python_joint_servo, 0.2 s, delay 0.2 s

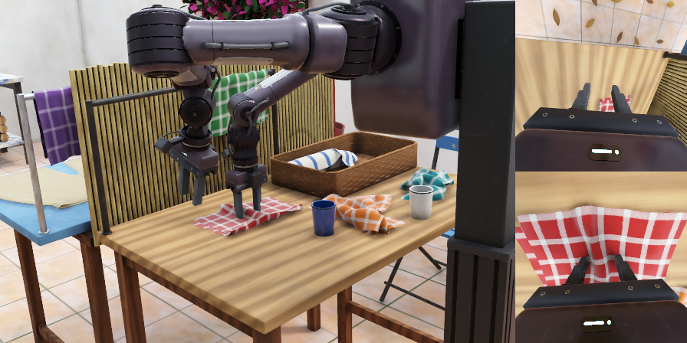R joints 81 3 -119 55 -60 8 -25, 548 -42 13, 0 0 -100, -14 -99 0, 52. L joints 101 61 -115 118 -64 -14 47, 462 240 163, 26 -4 -96, 95 -13 27, 39. Torso joints 794. Camera -448 1068 583, 62 -72 -29, -77 -64 -5
right.servo_j([1.407, 0.049, -2.081, 0.959, -1.044, 0.144, -0.440])
right.gripper.move(0.052)
left.servo_j([1.766, 1.057, -2.004, 2.066, -1.111, -0.242, 0.817])
left.gripper.move(0.039)
torso.move(0.794)

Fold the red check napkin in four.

right.servo_j([1.401, 0.045, -2.084, 0.948, -1.041, 0.146, -0.445])
right.gripper.move(0.056)
left.servo_j([1.766, 1.057, -2.003, 2.065, -1.112, -0.240, 0.817])
